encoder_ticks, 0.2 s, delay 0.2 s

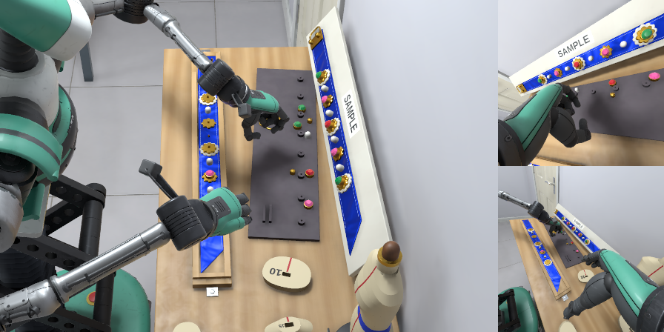R joints 74 97 -53 123 128 -61 -6, 391 -242 277, -21 37 -91, 80 60 6, 96, tips 15 -12 123, 21 106 124, 4 106 125, -13 107 122, -28 104 102. L joints 70 53 -76 116 32 -81 88, 532 183 71, 6 -5 -100, -92 -38 -3, 14, tips 17 -26 106, 17 -68 108, 6 -44 74, -10 -40 66, -21 -39 59. Torso joints 207. Base. Camera 394 -1116 1305, 6 70 -71, 100 -6 2
2893,3148,1443,3452,3503,1355,1974,96,15,-12,123,21,106,124,4,106,125,-13,107,122,-28,104,102,2848,2655,1183,3366,2407,1122,3047,14,17,-26,106,17,-68,108,6,-44,74,-10,-40,66,-21,-39,59,207,0,0,2048

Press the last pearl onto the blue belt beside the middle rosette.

2893,3148,1443,3452,3503,1355,1975,96,15,-12,123,21,106,124,4,106,125,-13,107,122,-28,104,102,2847,2577,1211,3263,2393,1010,3168,14,17,-26,106,17,-68,107,6,-44,74,-10,-40,65,-21,-39,60,207,0,0,2048
